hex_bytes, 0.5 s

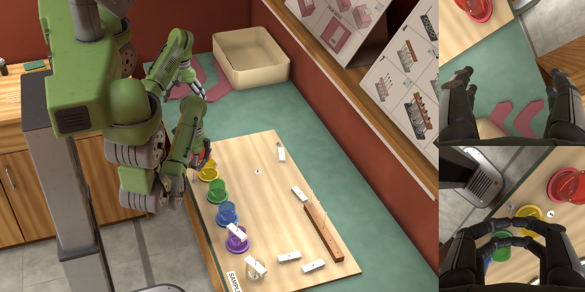R -95 1206 1306, 1 100 1, 46 -2 89, 0, tips 18 -8 130, 18 6 130, -18 5 129, -18 -6 129. L -151 1139 1611, 0 100 0, -97 0 22, 126, tips 18 74 147, 18 -74 146, -18 -74 147, -18 74 147. Base. Camera 1301, -1 65 76, 100 2 0

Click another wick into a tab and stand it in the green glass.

7FE80383F800800800FFB800800800800800800800800800800800800800800800800800800000800800800800800800800800800800800800800800800
